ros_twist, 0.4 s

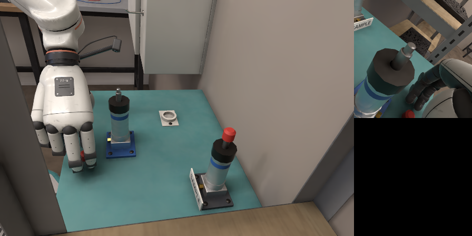R 507 -173 22, 0 0 -100, 25 -97 0, 43, tips 21 34 176, 33 100 178, 8 97 178, -14 57 94, -30 56 85. Camera 663 -579 450, 8 79 -61, 99 -2 11

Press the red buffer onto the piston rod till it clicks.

twist: {linear: {x: 0.000, y: 0.000, z: 0.000}, angular: {x: 0.00, y: 0.00, z: 0.00}}
gripper: {position: 0.032}
thumb: {thumb_x: 0.000, thumb_y: 0.010, thumb_z: 0.000}
index: {index_x: 0.000, index_y: -0.009, index_z: 0.000}
middle: {middle_x: 0.000, middle_y: -0.016, middle_z: 0.000}
ring: {ring_x: 0.000, ring_y: 0.000, ring_z: 0.000}
little: {little_x: 0.000, little_y: 0.000, little_z: 0.000}
